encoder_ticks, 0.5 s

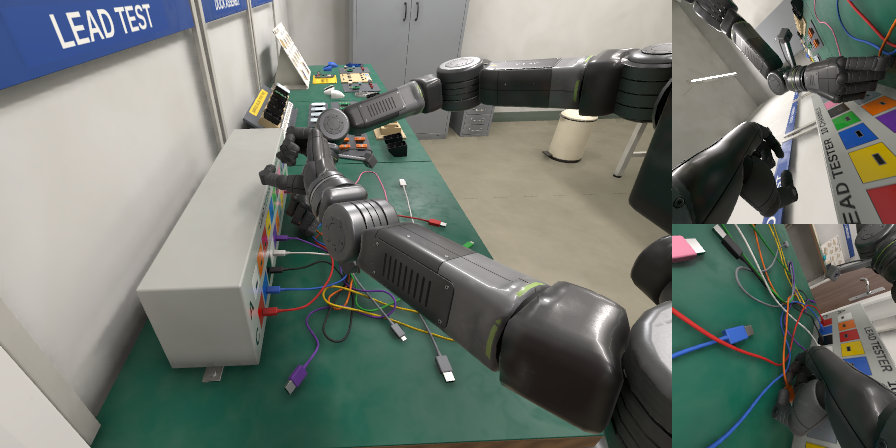R joints 85 50 -91 68 124 -50 -97, 619 -287 -3, 41 -1 -91, 1 100 0, 0, tips 18 37 103, 19 58 104, 7 43 72, -10 40 64, -21 40 58. L joints 88 8 -95 68 -107 -17 111, 656 -186 207, 89 -46 2, 45 86 -22, 10, tips 18 -29 106, 17 -65 108, 6 -43 74, -10 -41 66, -22 -39 60. Torso joints 220. Base. Camera 572 330 431, -3 -83 -56, -100 5 -2
3013,2618,1009,2819,3462,1481,945,0,18,37,103,19,58,104,7,43,72,-10,40,64,-21,40,58,3047,2139,972,2819,832,1849,3308,10,18,-29,106,17,-65,108,6,-43,74,-10,-41,66,-22,-39,60,220,0,0,2048

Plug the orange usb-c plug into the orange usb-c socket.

3042,2637,1000,2862,3431,1498,1023,0,18,37,105,18,58,106,7,43,66,-10,40,59,-21,40,53,3047,2140,972,2820,833,1850,3307,9,18,-29,107,17,-64,107,6,-43,74,-10,-41,66,-21,-39,60,220,0,0,2048
